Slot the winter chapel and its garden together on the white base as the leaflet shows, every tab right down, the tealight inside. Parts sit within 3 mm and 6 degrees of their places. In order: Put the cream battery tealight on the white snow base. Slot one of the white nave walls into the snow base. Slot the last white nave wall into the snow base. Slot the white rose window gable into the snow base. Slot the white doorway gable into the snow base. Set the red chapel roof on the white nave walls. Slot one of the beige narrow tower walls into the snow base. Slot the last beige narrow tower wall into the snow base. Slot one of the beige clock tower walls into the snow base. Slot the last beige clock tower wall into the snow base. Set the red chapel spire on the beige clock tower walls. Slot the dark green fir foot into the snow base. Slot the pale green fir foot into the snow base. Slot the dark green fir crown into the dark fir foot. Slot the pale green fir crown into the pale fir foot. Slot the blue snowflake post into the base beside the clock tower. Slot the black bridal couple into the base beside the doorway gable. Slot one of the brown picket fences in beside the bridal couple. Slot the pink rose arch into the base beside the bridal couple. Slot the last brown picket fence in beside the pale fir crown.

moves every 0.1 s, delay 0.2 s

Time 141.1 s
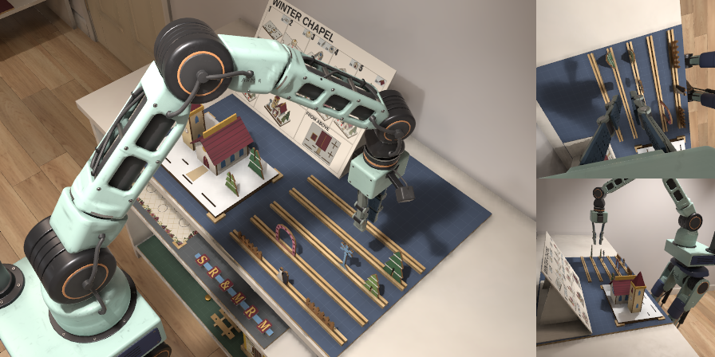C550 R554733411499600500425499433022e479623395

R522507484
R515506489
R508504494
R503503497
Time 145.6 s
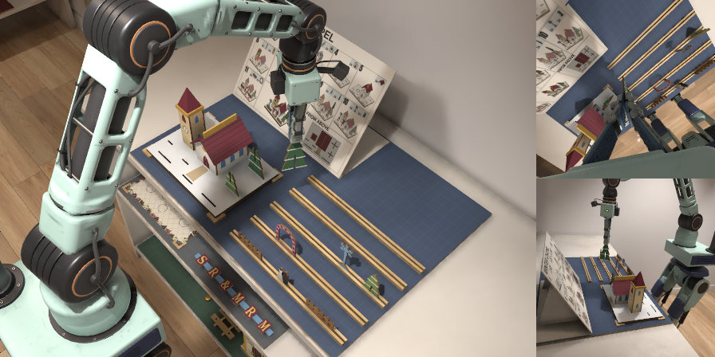C550 R510713457500600499533499406003e454610399

R475502522501484501500
R478503519500486500500
R481504516500488500500
R485504513500490500500
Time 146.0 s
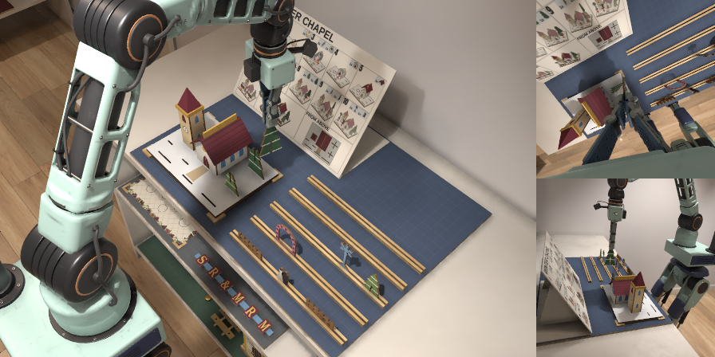C550 R498714468500600500556500417003e452610402

R489505509500492500500
R494504504
R498503501
R500502500
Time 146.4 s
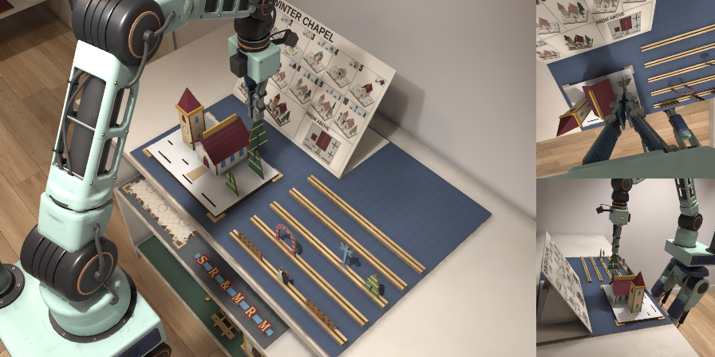C550 R492716473501600499567499426003e451611404

hold
hold
hold
hold
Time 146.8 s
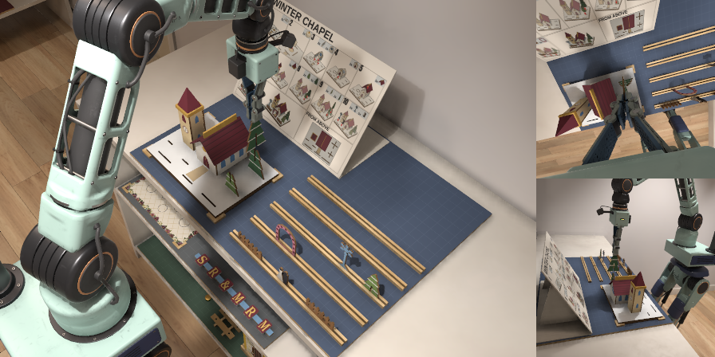C550 R492716473501600499567499425003e451611404

R499499499
R498501499
R499503499
R500505500
R500506500
R500506500
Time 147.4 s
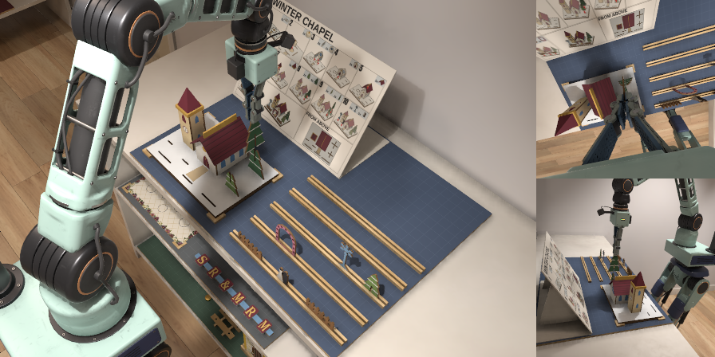C550 R491717473501600499567499425003e451611404

R500506500
R500506500
R500506500
R500505500
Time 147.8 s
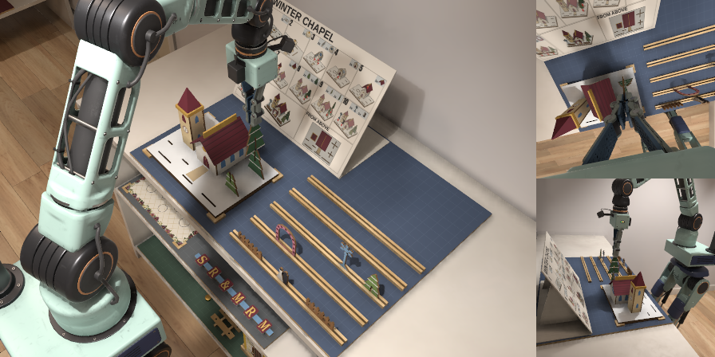C550 R491720473501600499567499425003e451612405

R500505500
R500505500
R500506500
R500506500
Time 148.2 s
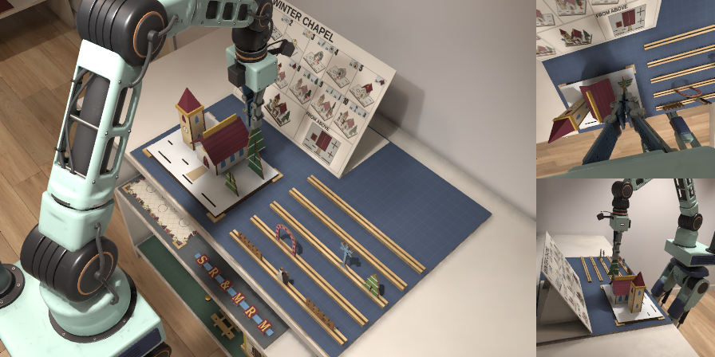C550 R491722473501600499567499425003e452613406

R500505500
R500505500
R500505500
R500506500
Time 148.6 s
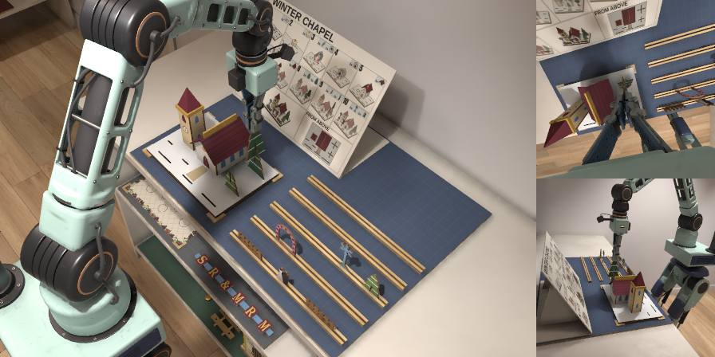C550 R491725473501600499567499425003e452613407

R500506500
R500505499
R500505499
R500506500
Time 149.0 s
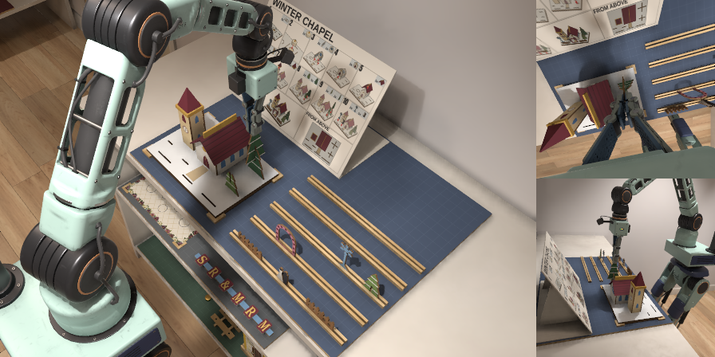C550 R491727473501600499567499425003e453614407

R500506500
R500505500
R500505500
R500506500
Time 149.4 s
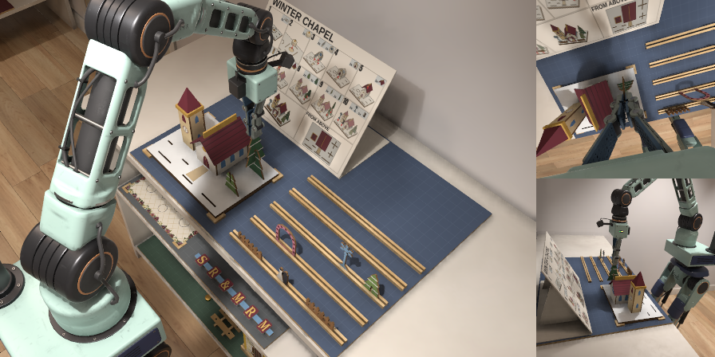C550 R491730473501600499567499425003e453615408

R500506500
R500505500
R500505500
R500505500
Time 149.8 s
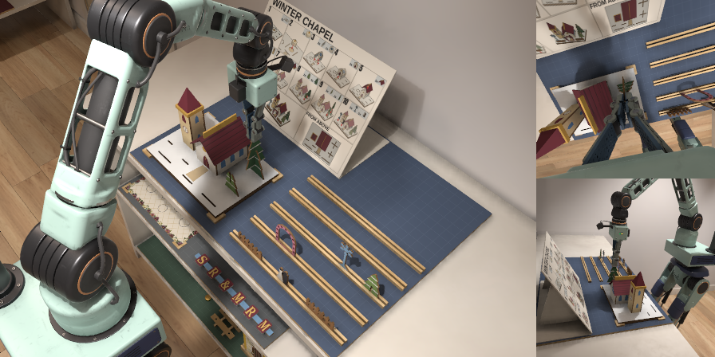C550 R491732473501600499567499425003e454616409

R500506500
R500506500
R500505500
R500505500
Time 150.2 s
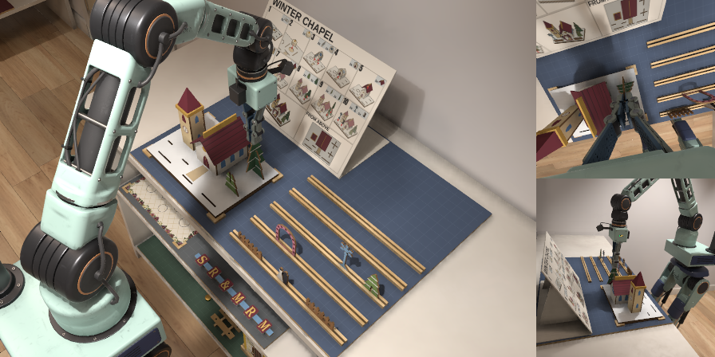C550 R491735473501600499567499425003e454616410

R500506500
R500506500
R500505500
R500505500
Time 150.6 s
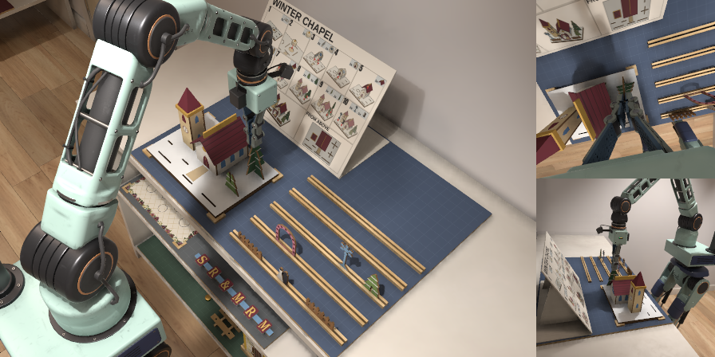C550 R492737473501600499567499425003e455617411

R500506500
R500506500
R500505500
R500504500
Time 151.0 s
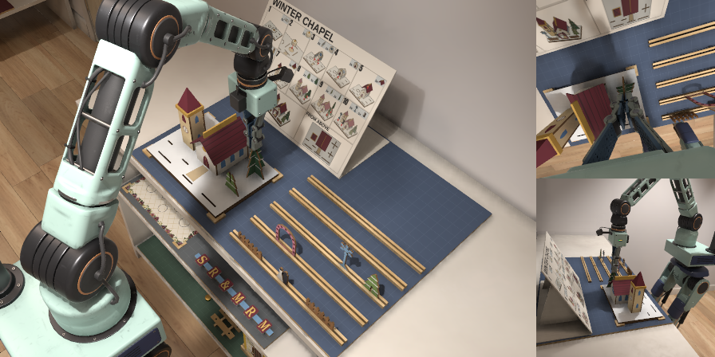C550 R492739473501600499567499425003e456618412

hold
R500500500
hold
hold
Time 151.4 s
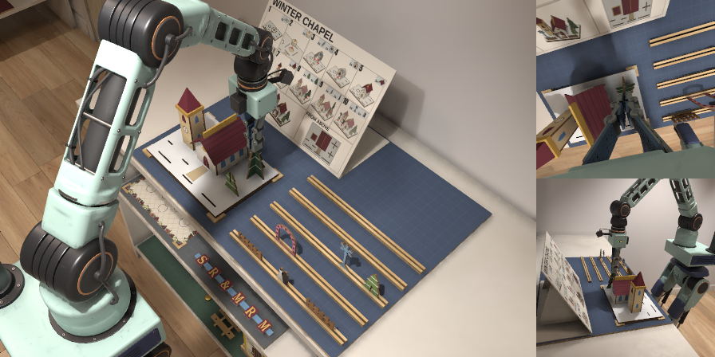C550 R492740473501600499567499425003e456619412

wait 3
R500500500500500500510
R499500500500500501509
hold
hold
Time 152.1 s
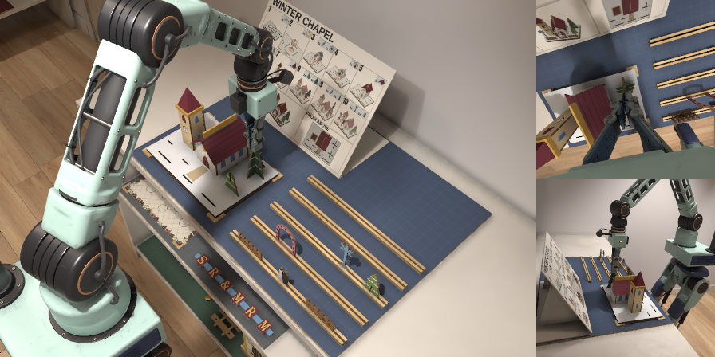C550 R491740473500600499567499425010e456619412

R500500500
R500495500
R500486500500499500500
R500480500501501499500
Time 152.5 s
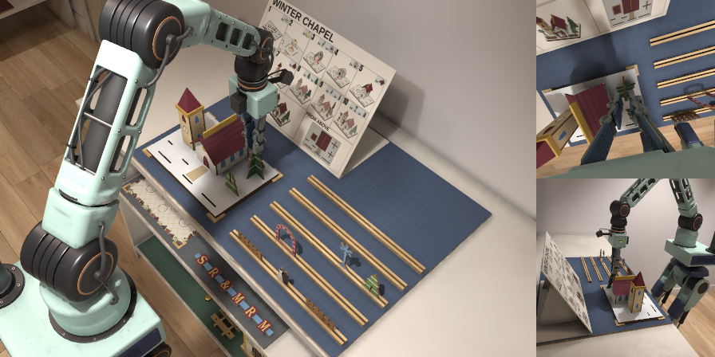C550 R491740473500600499567500425015e456618412

R502480498500505500507
R507484491500511500500
R514488484500516500500
R518490476500518500500
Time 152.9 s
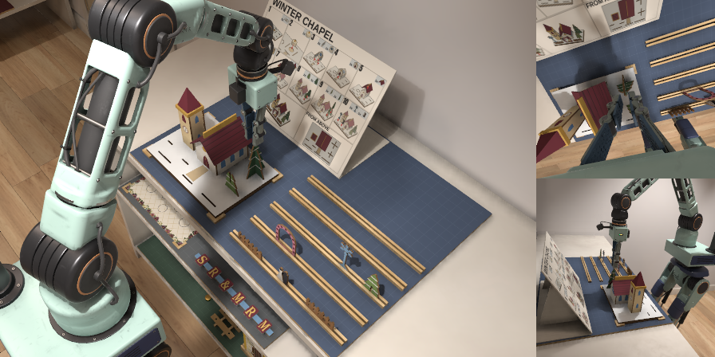C550 R493731471500600500560500420022e454615408

R523492471500519500500
R527495467499519500500
R530497463499519501500
R532498461500519500500
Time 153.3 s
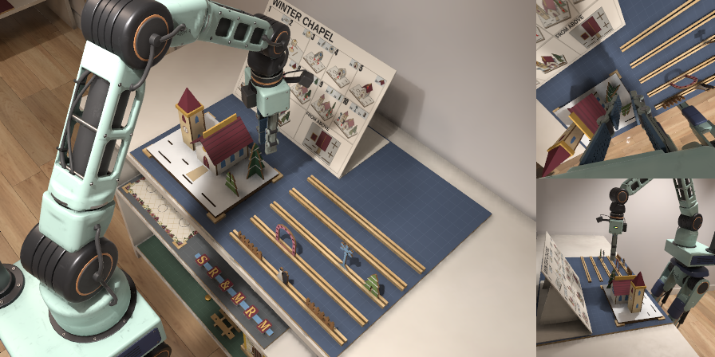C550 R502728459500600500536500407022e454612402

R532500459500519500500
R533502458499519500500
R534504457499519500500
R533506458500518500500
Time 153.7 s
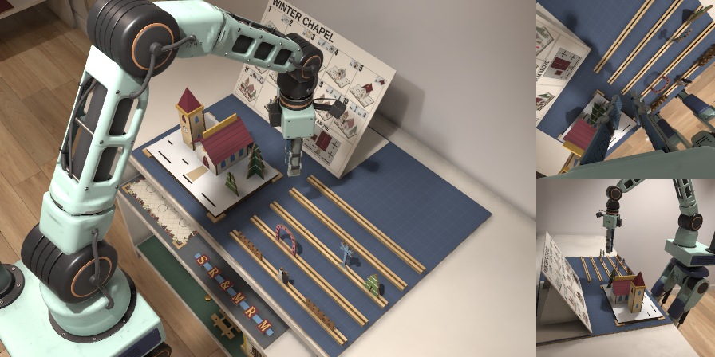C550 R516728441500600500507500400022e458610397

R534507457500519499500
R533509458500519499500
R532510459499519500500
R532511458499519500500
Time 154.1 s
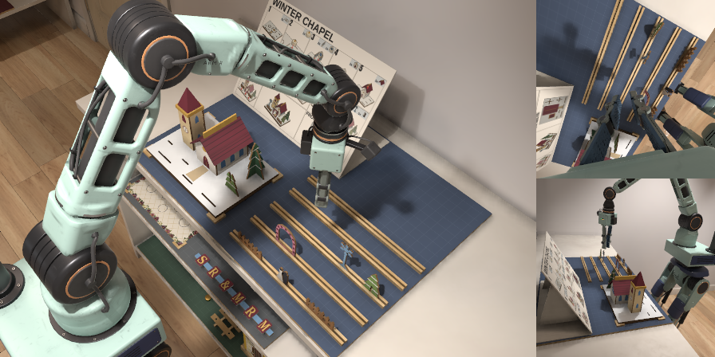C550 R531731423500600500478500402022e465612393

R531513460500519499500
R528514464500519499500
R526514466500519500500
R522514471500518500500
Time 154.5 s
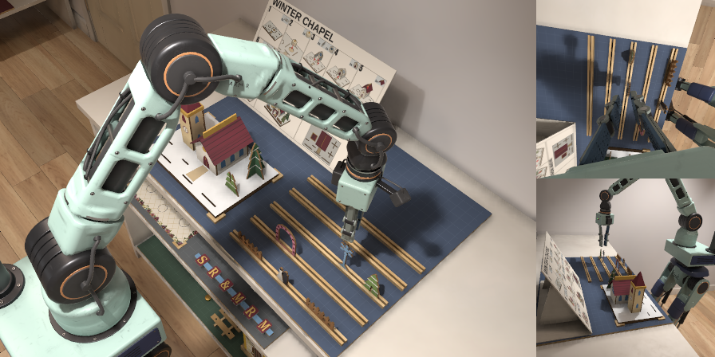C550 R544736405500600500451500413022e474617391

R519515474500517499500
R513513481500514499500
R509510486500512499500
R506506492499508499500
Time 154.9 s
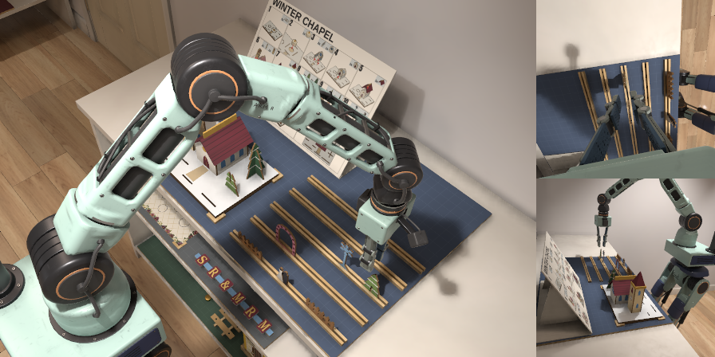C550 R553743394499600500430500428022e482622389

hold
hold
hold
R500501500
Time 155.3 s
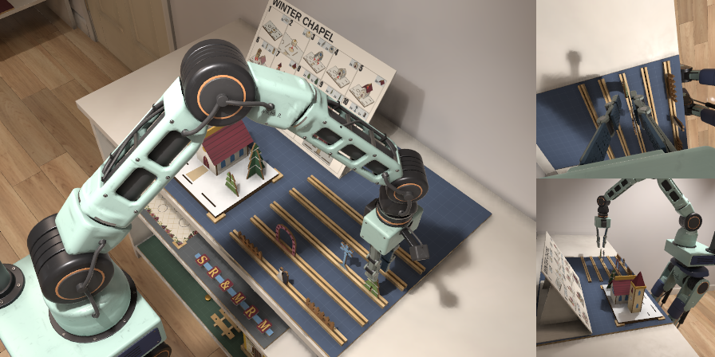C550 R554744392500600500425500433022e483624390

R500508500501500500500
R499515500
R499514499
R499509499
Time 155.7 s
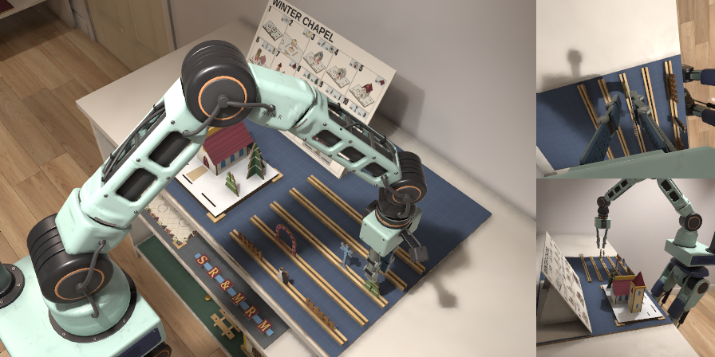C550 R554747392500600500425500433022e484625390

R500505500
hold
hold
R500499500500500500478
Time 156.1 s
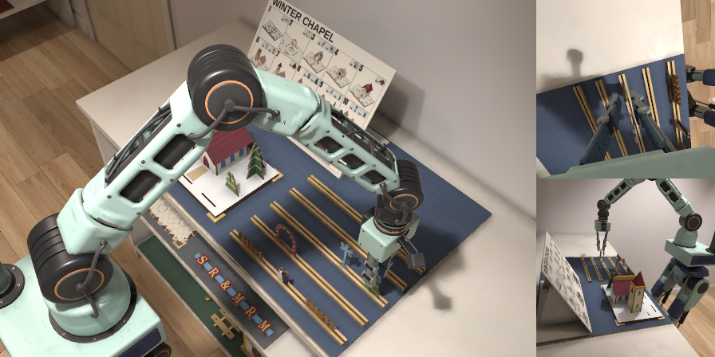C550 R554750392500600500425500433022e485626390

hold
hold
hold
hold
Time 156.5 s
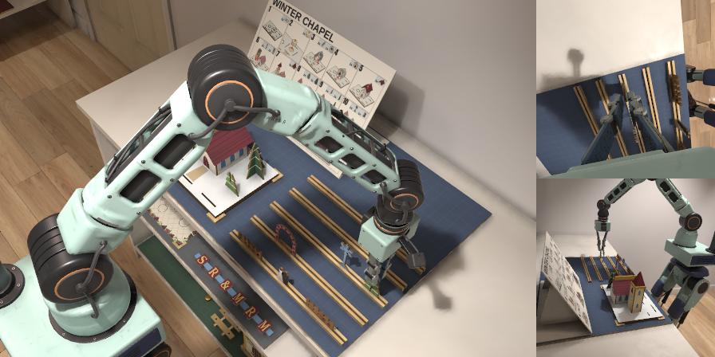C550 R554750392500600500425500433004e485626390

hold
R500499499
R500493499
R500486500
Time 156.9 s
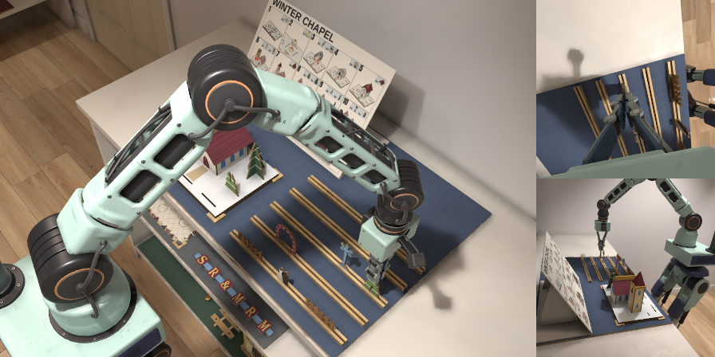C550 R554750392500600500425500433003e485626390

R498480500500498500500
R495478500500495500500
R488477502500491500500
R483477505500487500500
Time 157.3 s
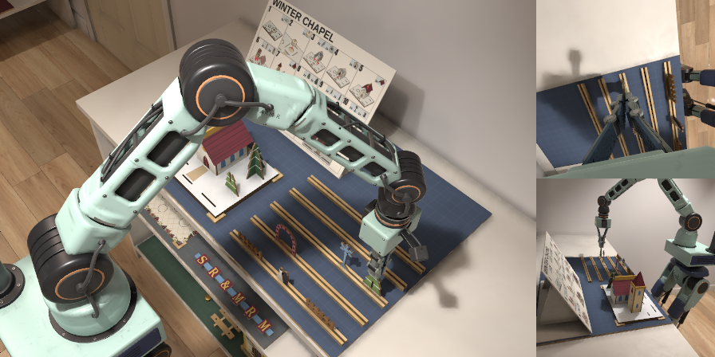C550 R553742391500600501428501431003e481622388

R477478508499485501500
R473478512499484501500
R469479516500482501500
R467481520500481501500
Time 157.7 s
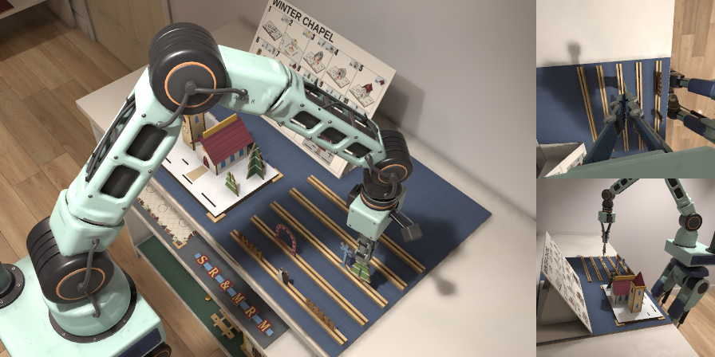C550 R543732395501600500445500417003e471613386

R466483524500481501500
R465485527499482500500
R464488530500481500500
R463491533500481501500
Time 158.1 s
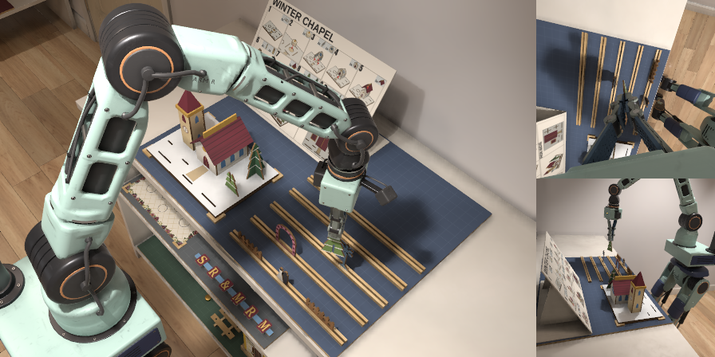C550 R529724405501600500470500405003e458606384

R463494535500481501500
R463496537500481501500
R463498538500481501500
R463501538500481501500
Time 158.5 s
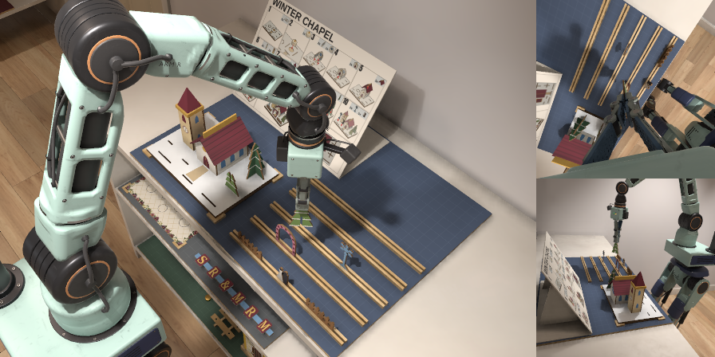C550 R512721420501600500499500400003e450602383

R464502538500481501500
R466503538500481500500
R469504536501482500500
R470505534501482501500
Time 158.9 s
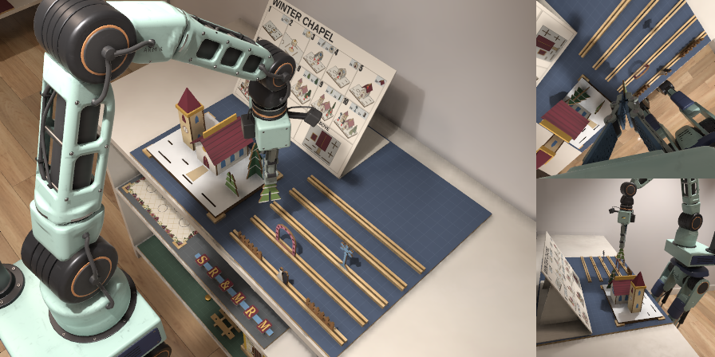C550 R497722437501600499528499404003e446602387

R472506532500482501500
R474507529500483500500
R478506525501485500500
R482505521501487500500
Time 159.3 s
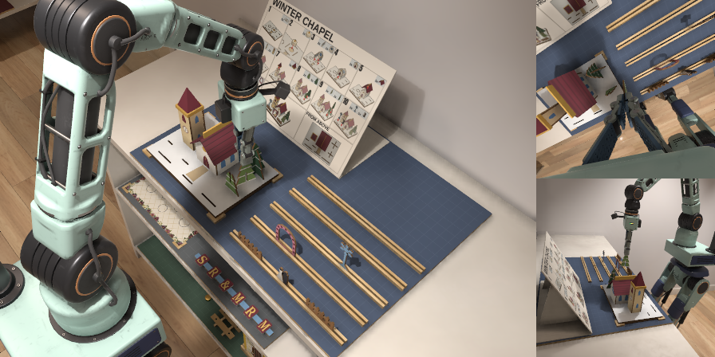C550 R484725451500600499553499415003e445604392

R486505517501490501500
R490505512500492501500
R495504506
R499503502
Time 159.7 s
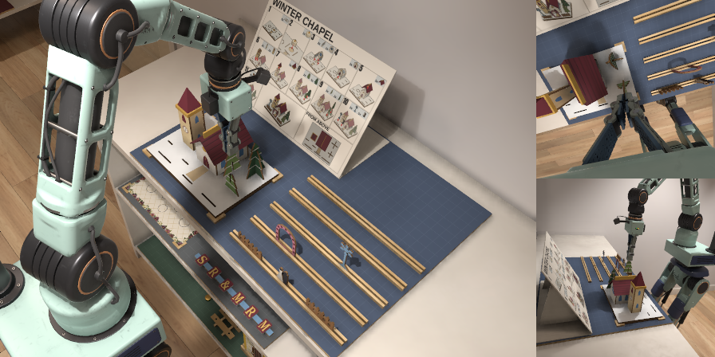C550 R478727458500600499566500425003e445605396

R500502500
hold
hold
hold
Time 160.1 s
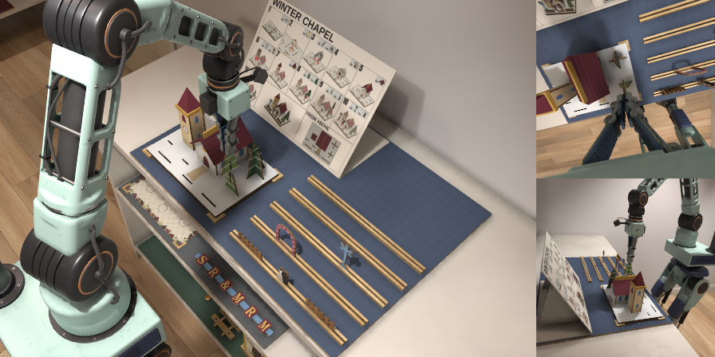C550 R478728459500600499567500425003e445606397

R500501500
R500502500
R500504500
R500505500
R500506500
R500506500
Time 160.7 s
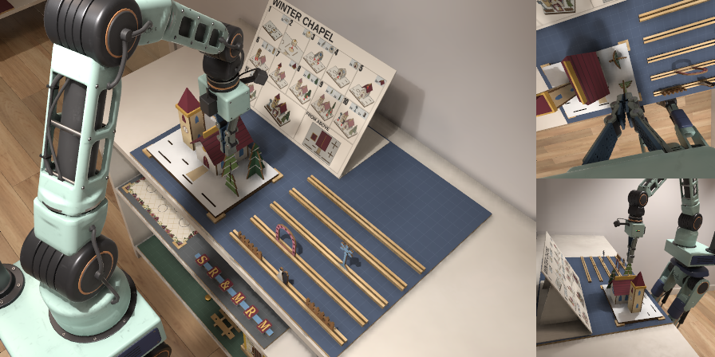C550 R478729459500600499567500425003e446606398

R500505500
R500505500
R500505500
R500506501
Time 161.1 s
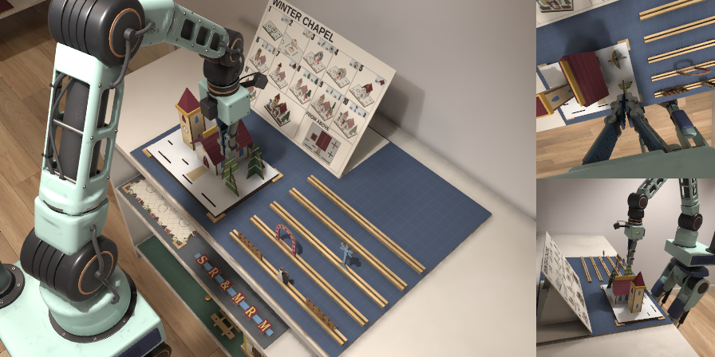C550 R478732459500600499567500425003e446607399

R500505501
R500505500
R500506499
R500506500
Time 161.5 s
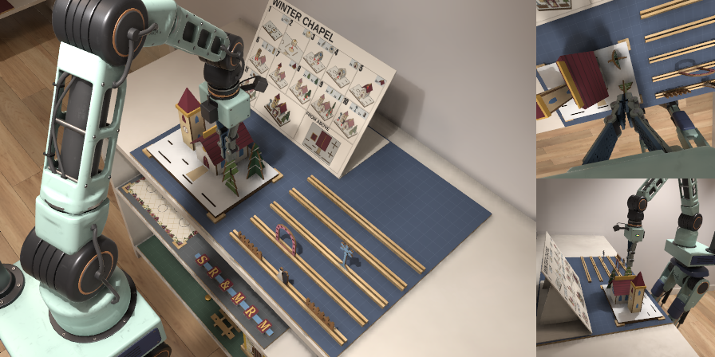C550 R478734459500600499567500425003e447608400

R500505500
R500505500
R500505500
R500506500
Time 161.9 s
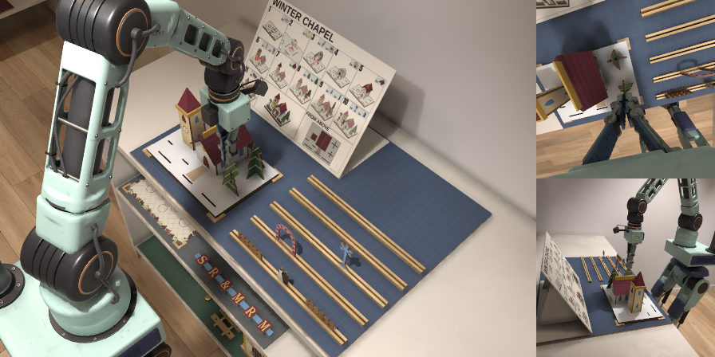C550 R478736459500600499567500425003e448609401

R500506500
R500505500
R500505500
R500505500
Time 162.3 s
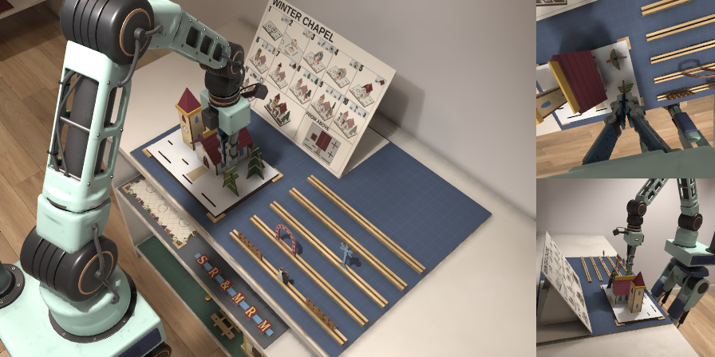C550 R478739459500600499567500425003e448609402

R500505500
R500505500
R500506500
R500506500
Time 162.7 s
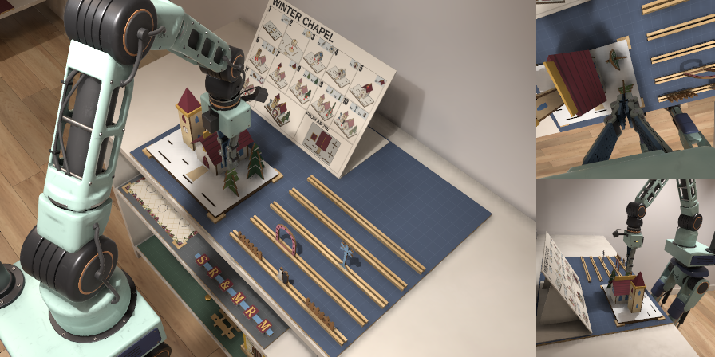C550 R478741459500600499567500425003e449610404

R500505500
R500505500
R500505500
R500506500
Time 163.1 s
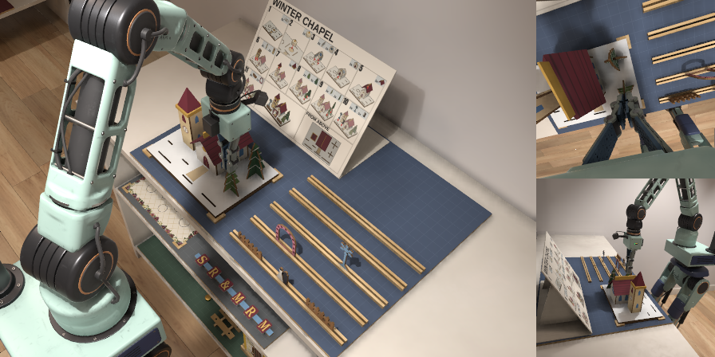C550 R478744459500600499567500425003e450611405

R500506500
R500505500
R500505500
R500505500
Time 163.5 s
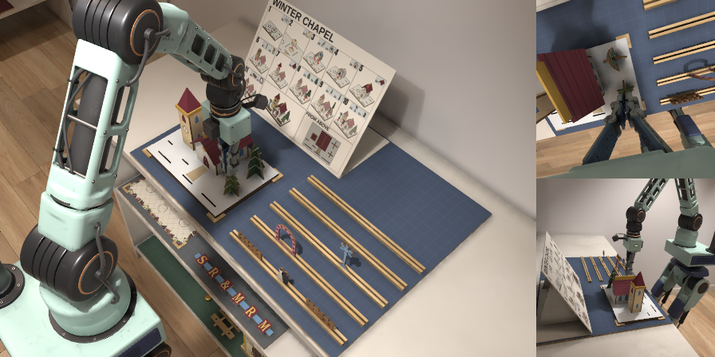C550 R478746459500600499567500425003e451612406

R500500500
hold
hold
hold
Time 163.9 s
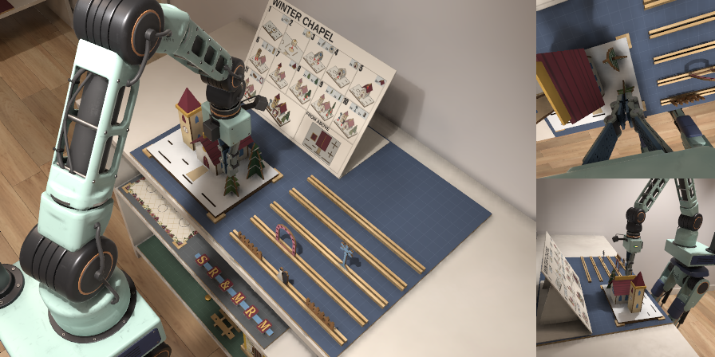C550 R478746459500600500567500425003e451612406

hold
hold
R500500500500500500510
R500500500500500500509
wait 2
